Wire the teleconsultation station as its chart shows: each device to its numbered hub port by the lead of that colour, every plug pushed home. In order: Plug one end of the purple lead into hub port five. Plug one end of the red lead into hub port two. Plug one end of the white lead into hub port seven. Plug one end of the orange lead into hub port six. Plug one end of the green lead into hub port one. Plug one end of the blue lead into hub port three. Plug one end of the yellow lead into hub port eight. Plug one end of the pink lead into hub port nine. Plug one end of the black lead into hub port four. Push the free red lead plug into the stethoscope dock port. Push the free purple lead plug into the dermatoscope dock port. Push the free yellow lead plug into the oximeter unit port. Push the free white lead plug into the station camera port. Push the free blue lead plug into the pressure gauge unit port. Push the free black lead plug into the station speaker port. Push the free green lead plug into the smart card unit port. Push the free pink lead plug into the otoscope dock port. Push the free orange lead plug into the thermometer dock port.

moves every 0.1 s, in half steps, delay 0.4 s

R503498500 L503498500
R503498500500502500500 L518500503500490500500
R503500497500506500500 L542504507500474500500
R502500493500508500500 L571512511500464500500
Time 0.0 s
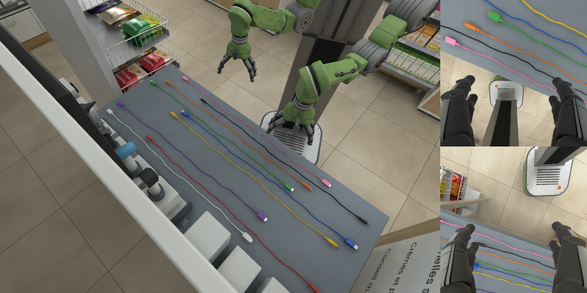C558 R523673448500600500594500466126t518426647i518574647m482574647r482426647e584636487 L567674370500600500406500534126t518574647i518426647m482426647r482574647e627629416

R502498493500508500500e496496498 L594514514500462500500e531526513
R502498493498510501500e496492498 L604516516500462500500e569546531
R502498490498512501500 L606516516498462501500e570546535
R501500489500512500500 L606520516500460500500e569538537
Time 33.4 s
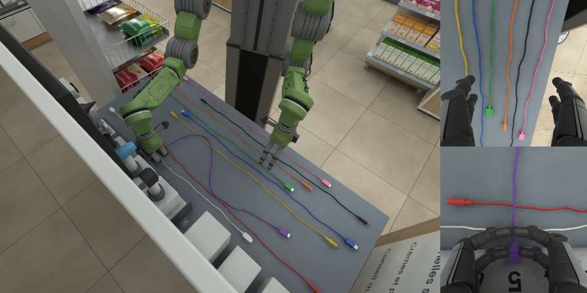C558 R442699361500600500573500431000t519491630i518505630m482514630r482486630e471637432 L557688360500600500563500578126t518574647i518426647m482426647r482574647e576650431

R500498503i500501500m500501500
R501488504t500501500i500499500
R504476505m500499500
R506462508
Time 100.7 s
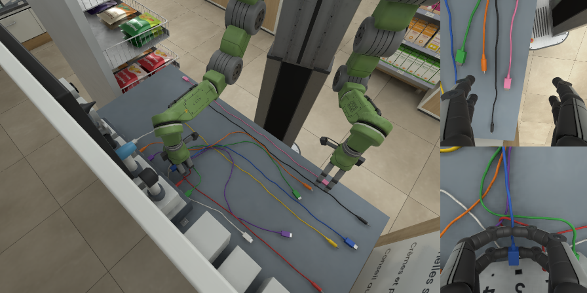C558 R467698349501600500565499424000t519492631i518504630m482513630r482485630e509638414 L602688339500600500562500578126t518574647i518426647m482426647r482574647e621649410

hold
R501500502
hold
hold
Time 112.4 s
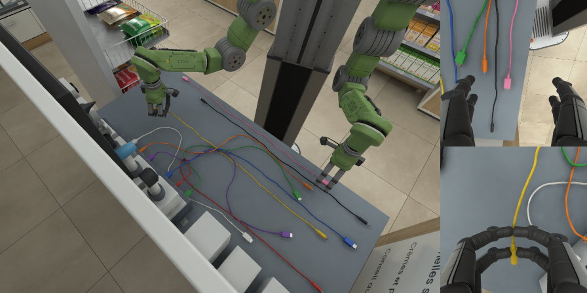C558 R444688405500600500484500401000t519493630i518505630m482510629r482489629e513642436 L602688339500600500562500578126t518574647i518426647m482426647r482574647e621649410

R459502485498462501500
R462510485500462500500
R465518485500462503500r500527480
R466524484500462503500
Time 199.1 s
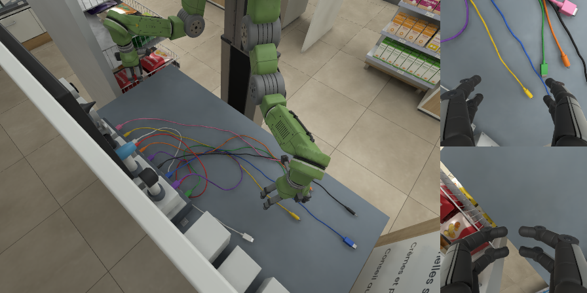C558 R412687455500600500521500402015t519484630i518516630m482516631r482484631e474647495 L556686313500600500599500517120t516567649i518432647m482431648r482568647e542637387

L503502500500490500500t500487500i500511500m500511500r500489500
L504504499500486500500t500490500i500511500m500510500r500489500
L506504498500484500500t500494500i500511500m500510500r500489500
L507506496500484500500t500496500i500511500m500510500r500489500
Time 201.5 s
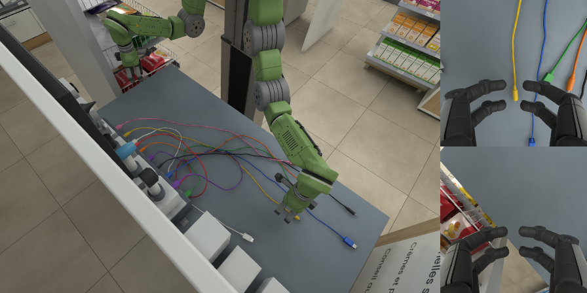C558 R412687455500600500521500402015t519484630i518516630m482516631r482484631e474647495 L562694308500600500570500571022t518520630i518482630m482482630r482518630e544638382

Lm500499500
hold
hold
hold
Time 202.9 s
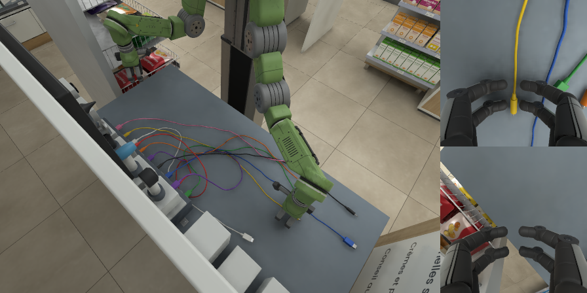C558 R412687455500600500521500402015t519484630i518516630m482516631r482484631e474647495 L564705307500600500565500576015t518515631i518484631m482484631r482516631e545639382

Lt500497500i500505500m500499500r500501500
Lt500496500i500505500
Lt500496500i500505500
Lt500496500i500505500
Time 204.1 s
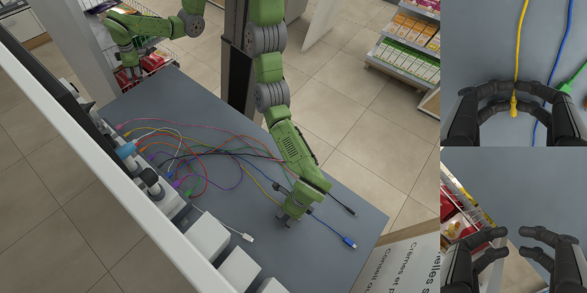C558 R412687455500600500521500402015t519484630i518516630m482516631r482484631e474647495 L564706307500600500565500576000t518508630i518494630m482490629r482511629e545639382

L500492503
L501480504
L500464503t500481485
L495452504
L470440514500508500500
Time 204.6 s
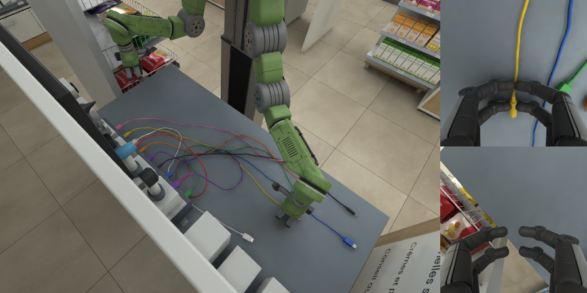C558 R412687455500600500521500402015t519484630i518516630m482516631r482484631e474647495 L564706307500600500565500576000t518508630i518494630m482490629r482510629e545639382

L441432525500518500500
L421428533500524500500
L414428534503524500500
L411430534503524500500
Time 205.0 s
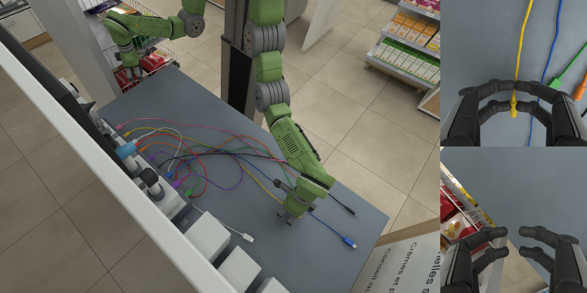C558 R412687455500600500521500402015t519484630i518516630m482516631r482484631e474647495 L563698307500600499565501576000t518508630i518494630m482490629r482510629e545639382

L411430534501524502500
L414430534501526502500
L414432534503526500500
L414430534503524500500
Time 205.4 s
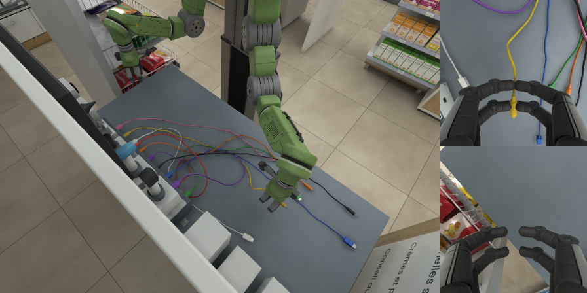C558 R412687455500600500521500402015t519484630i518516630m482516631r482484631e474647495 L546683313500600499577500564000t518508630i518494630m482490629r482510629e539639388

L411432534501524502500
L407440535501526502500
Re500502500 L402452539503526500500e479422525
Re500504500 L399472541503524500500e479440522
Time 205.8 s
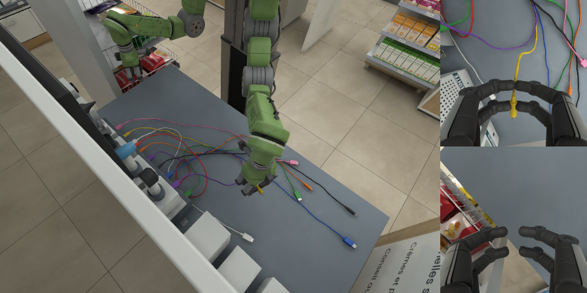C558 R412687455500600500521500402015t519484630i518516630m482516631r482484631e474647495 L528669320501600499587500549000t518508630i518494630m482490629r482510629e534634392

L396488544501524502500r500474480
L397498548501524502500
L398498552500524503500
Re500502500 L402498560500524503500e480494516
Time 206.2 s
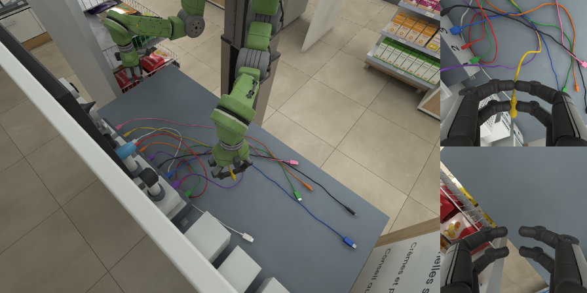C558 R412687455500600500521500402015t519484630i518516630m482516631r482484631e474647495 L508657327501600499594499533000t518508630i518494630m482490629r482510629e529622396

L405498567501524502500e480494516
L409498572501524502500e479498515
L412500575501526502500e477504513
L414500575501526502500e473502512
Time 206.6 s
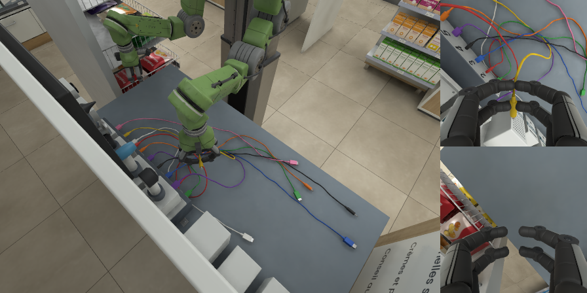C558 R412687455500600500521500402015t519484630i518516630m482516631r482484631e474647495 L486657337501600499599500516000t518508630i518494630m482490629r482510629e524620399

L414500575501524502500e471502508
L413498574501524502500e468492508
L413498574501524502500e464492509
L413498574501524504500e458494509
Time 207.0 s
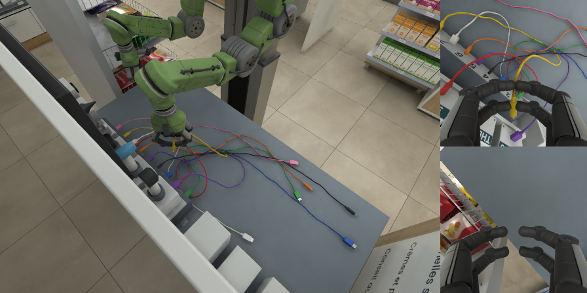C558 R412687455500600500521500402015t519484630i518516630m482516631r482484631e474648495 L466657352501600500600499497000t518508630i518494630m482490629r482510629e519619403

L414500575503524503500
L414498575501524502500
L413496574500524503500
L413498574500524503500
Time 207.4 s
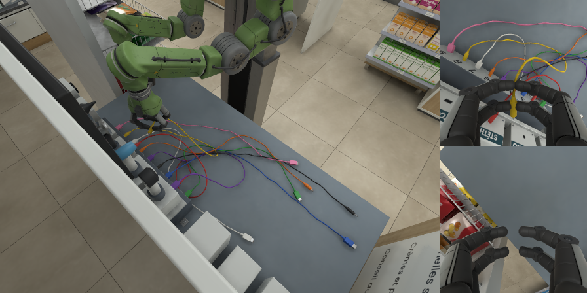C558 R411687455500600500521500402015t519484630i518516630m482516631r482484631e474647495 L448657367501600500598499480000t518508630i518495630m482490629r482510629e512617405

L413500571501526502500
L420502563501526502500
L430506547501528504500
L449518516501532504500
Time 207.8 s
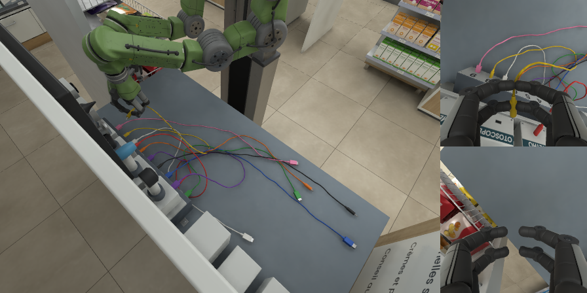C558 R411687455500600500521500402015t519484630i518516630m482516631r482484631e474648495 L429657383501600500593499463000t518508630i518495630m482490629r482510629e500616407

L466526487500536503500
L480526475501532502500
L487522477501524502500
L494512484500514503500
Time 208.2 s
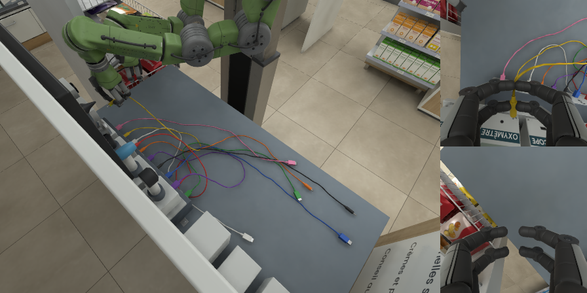C558 R411687455500600500521500402015t519484630i518516630m482516631r482484631e474648495 L412659395501600500583499445000t518508630i518495630m482490629r482510629e487614409

hold
hold
hold
hold
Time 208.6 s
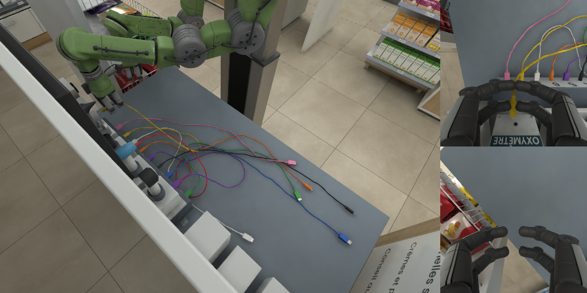C558 R411687455500600500521500402015t519484630i518516630m482516631r482484631e474648495 L407664391501600500570500429000t518508630i518495630m482490629r482510629e482613408

hold
hold
hold
L504498499
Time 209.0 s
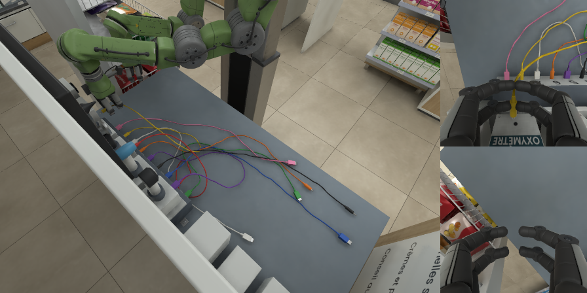C558 R411687456500600500521500402015t519484630i518516630m482516631r482484631e474648495 L407664391500600500570500428000t518508630i518495630m482490629r482510629e482614407

hold
L504498499
hold
hold
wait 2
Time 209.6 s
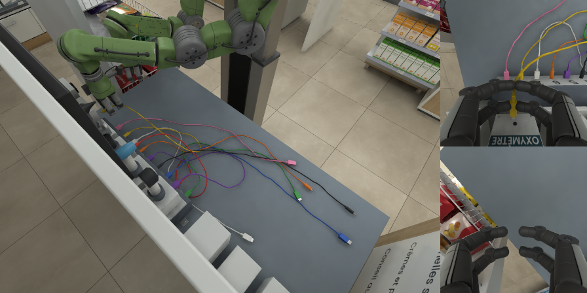C558 R411687455500600500521500402015t519484630i518516630m482516631r482484631e474648495 L408664390500600500570500428000t518508630i518495630m482490629r482510629e482614407

hold
Li500528476
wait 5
L498498494500496500500
L493500488500494500500
L491500486
L494500489
L496498493
L498496494
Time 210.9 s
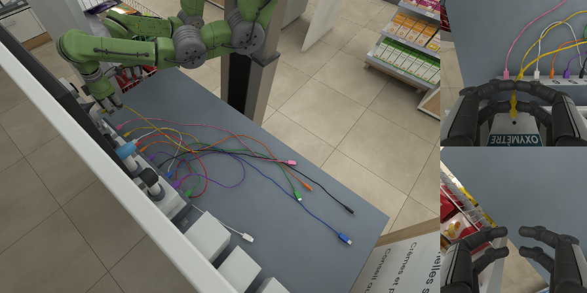C558 R411687455500600500521500402015t519484630i518516630m482516631r482484631e474648495 L407664389500600500571500430000t518508630i518495630m482490629r482510629e482614407

hold
hold
L499498496
hold
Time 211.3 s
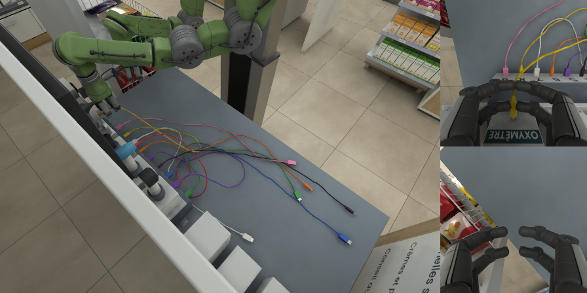C558 R411687455500600500521500402015t519484630i518516630m482516631r482484631e474648495 L405664388500600500572500430000t518508630i518495630m482490629r482510629e480613406

hold
hold
L498496494
L492496491
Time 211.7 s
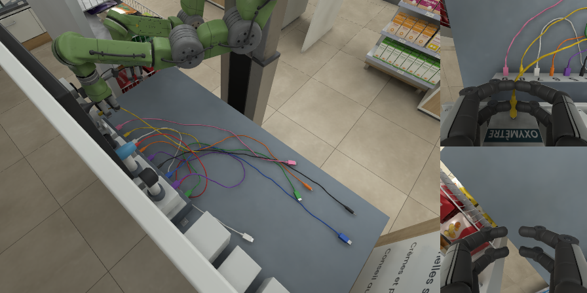C558 R412687456500600500521500402015t519484630i518516630m482516631r482484631e474648495 L405664387500600500572500430000t518508630i518495630m482490629r482510629e479612405

L491496489
L491494486
L490494485
L487496485
Lm500527480
L494494489500500503500
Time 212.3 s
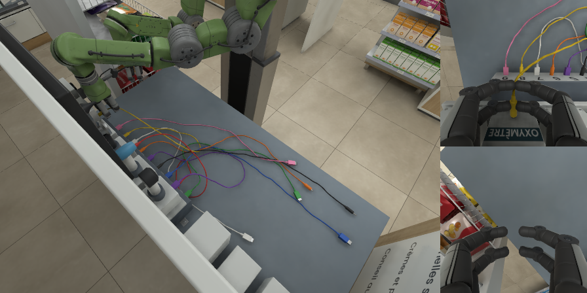C558 R412687456500600500521500402015t519484630i518516630m482516631r482484631e473648495 L405664387501600500572500430000t518508631i518495630m482490629r482510629e478612405

Lt501480484
hold
Lr500473480
L500496497
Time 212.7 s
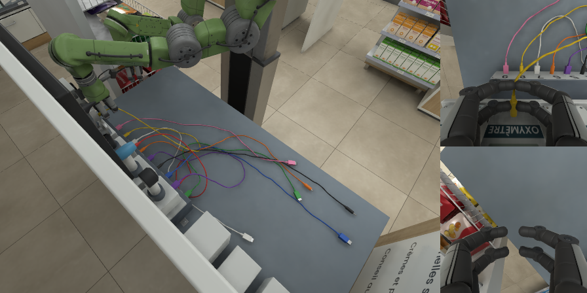C558 R412687456500600500521500402015t519484630i518516630m482516631r482484631e473648495 L404664386501600500572500430000t518508631i518495630m482490629r482511629e477611404

L507496502
hold
L505496503
hold
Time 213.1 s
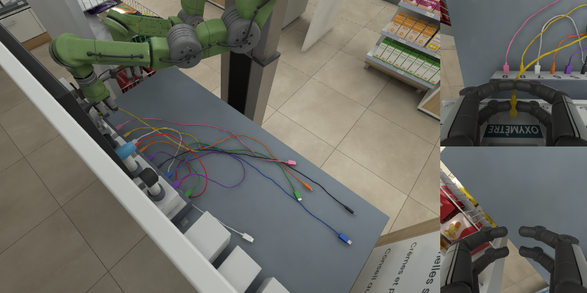C558 R412687456500600500521500402015t519484630i518516630m482516631r482484631e473648495 L404664386500600501572501430000t518507630i518495630m482490629r482510629e478611404

hold
L504498502t500481485
L503498500t500487489i500520484m500520486r500480486
Lt500499496i500504495m500506496r500494496
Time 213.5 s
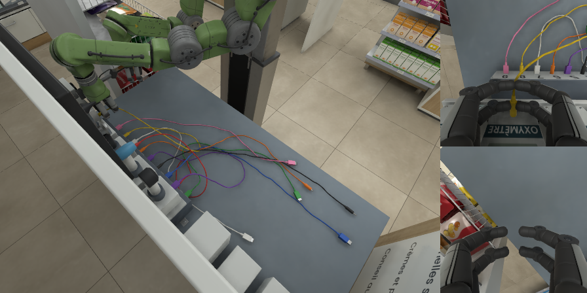C558 R411687455500600500521500402015t519484630i518516630m482516631r482484631e473648495 L404664386500600500572501430000t518507630i518495630m482490629r482510629e479612405

L503498500t500507500i500491500m500496501r500504501
Lt500508500i500489500m500494501r500506501
Lt500508501i500488501m500494501r500506501
Lt500503501i500494501
Li500499500m500499500r500501500
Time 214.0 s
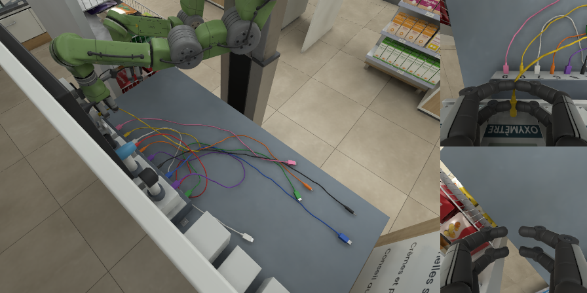C558 R411687455500600500521500402015t519484630i518516630m482516631r482484631e474648495 L404664386500600500572501430000t518508630i518495630m482489630r482511630e479612405

Li500501500r500499500
Lm500501500
L503490500
L505478503
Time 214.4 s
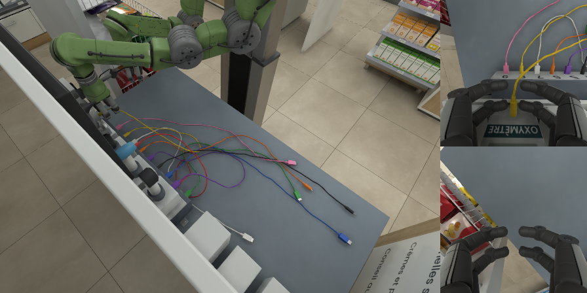C558 R411687455500600500521500402015t519484630i518516630m482516631r482484631e474648495 L404664386500600500572501430018t518517630i518483630m482483631r482517631e479612405

L508464506
Re499502498 L515456509t500502499i500498500m500498500r500502500e507476505
L547466503t500506499i500494500m500494500r500506500
L583486491t500505500
L602500473
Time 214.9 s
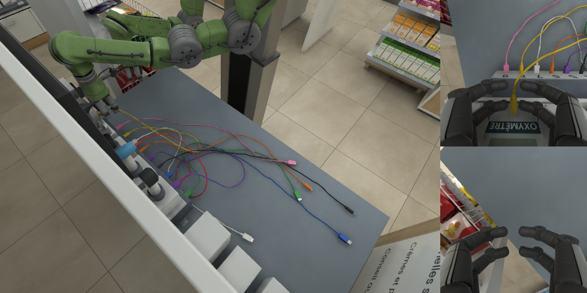C558 R411687455500600500521500402015t519484630i518516630m482516631r482484631e474648495 L404662387499600500572501430016t518516631i518484630m482484631r482516631e479611405

L605502455500498497500
L601502440
L594504431500498497500
L590504426
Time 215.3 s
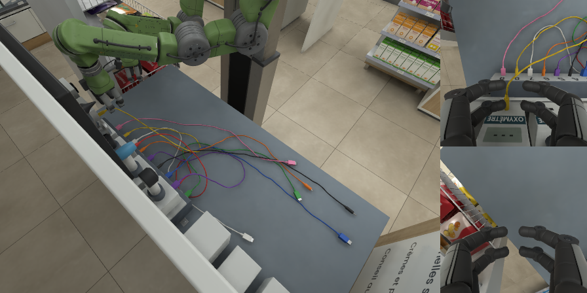C558 R411687456500600500521500402015t519484630i518516630m482516631r482484631e474648495 L413656387499600500572501430025t518521630i518480630m482479631r482520631e487611406

L590504426
L594502428
L595502430499498498500
L595502433
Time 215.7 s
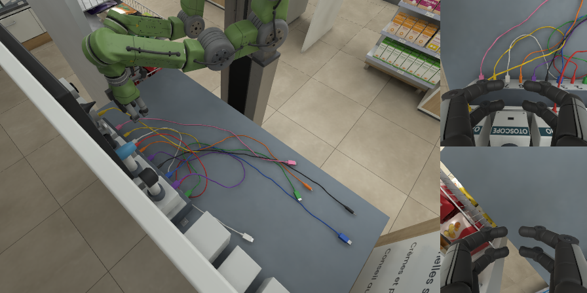C558 R412687455500600500521500402015t519484630i518516630m482516631r482484631e473648495 L434656376499600500572501431027t518522631i518478630m482478631r482522631e503614405

L593502434e533510493
L582502443
L567504455500498497500
L540502473
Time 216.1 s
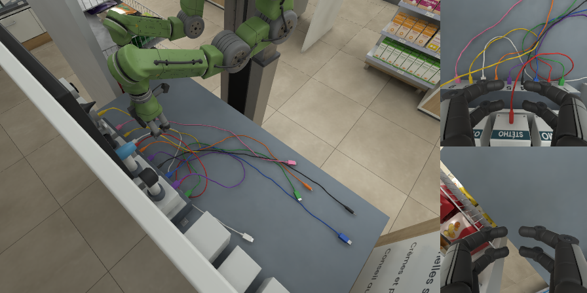C558 R411687455500600500521500402015t519484630i518516630m482516631r482484631e473648495 L453656361499600500573501431027t518522631i518478630m482478631r482522631e514615404

hold
hold
L503498503
hold
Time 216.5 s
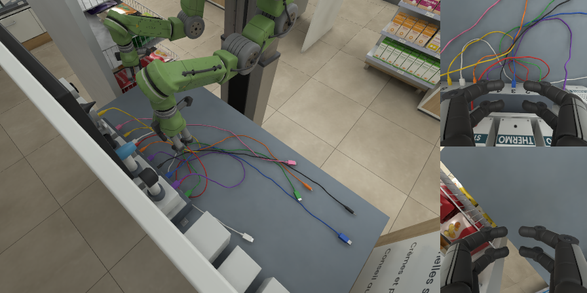C558 R412687455500600500521500402015t519484630i518516630m482516631r482484631e473648495 L470657349499600501573501432027t518522631i518478630m482478631r482522631e520616403

hold
B498506500
B493518499
B488532499
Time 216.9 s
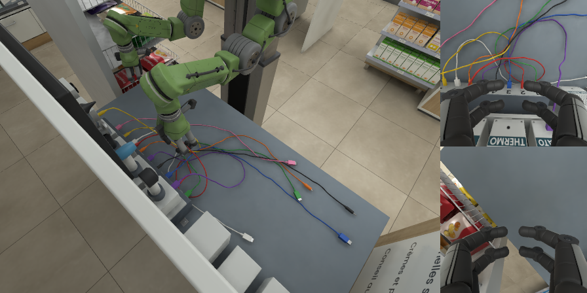C558 R411687455500600500521500402015t519484630i518516630m482516631r482484631e473648495 L471657347500600501574501432027t518522631i518478630m482478631r482522631e521616403

L513500494 B483543499
B481551499
B480553499
B482549499
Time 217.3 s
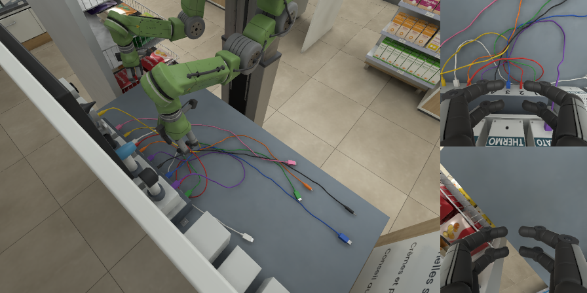C558 R413688455500600500520500402015t519484630i518516630m482516631r482484631e476648494 L473657347500600500574500432027t518522631i518478630m482478631r482522631e524616401

B485539499
B490526499
B495512499
hold
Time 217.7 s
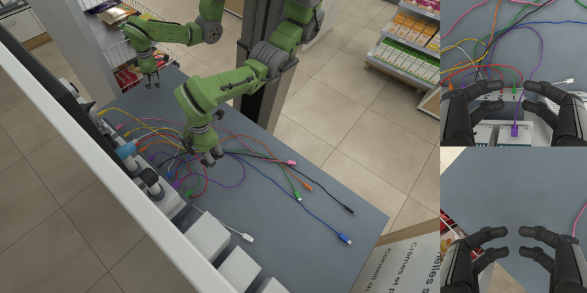C558 R434687444499600500520500402015t519484630i518516630m482516631r482484631e496648484 L494657336499600501573501432027t518522631i518478630m482478631r482522631e543616391

hold
hold
hold
hold
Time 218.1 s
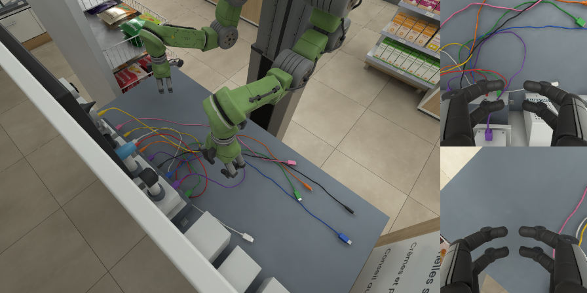C558 R446687438499600500520500402015t519484630i518516630m482516631r482484631e507648478 L505657330499600501573501432027t518522631i518478630m482478631r482522631e554616385

hold
hold
hold
hold
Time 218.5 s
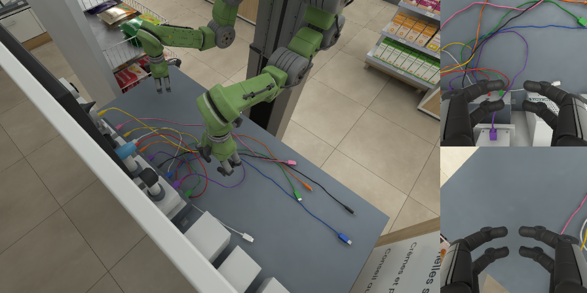C558 R444688439500600500520500402015t519484630i518516630m482516631r482484631e507648479 L503657331500600500573500432027t518522631i518478630m482478631r482522631e553616385

Lt500498501i500500502m500501502r500499502
Lt500484508i500500510m500499510r500499510
Lt500466510i500506519m500509519r500494519
Lt500452503i500512521m500512520r500488520
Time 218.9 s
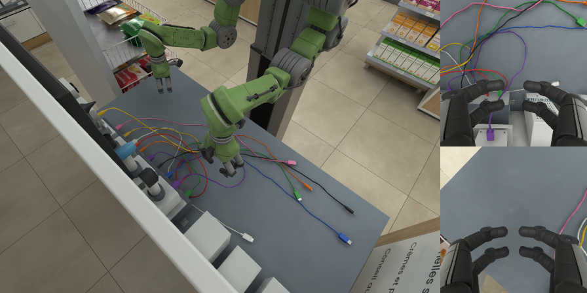C558 R445687439500600500520500402015t519484630i518516630m482516631r482484631e507648478 L504657330500600501573501432027t518522631i518478630m482478631r482522631e554616385

Lt501454491i500508514m500513513r500492514
Li500510505r500490505
Lt500480487i500514500r500494500
Lt499486489i500518499m500504499r500494499
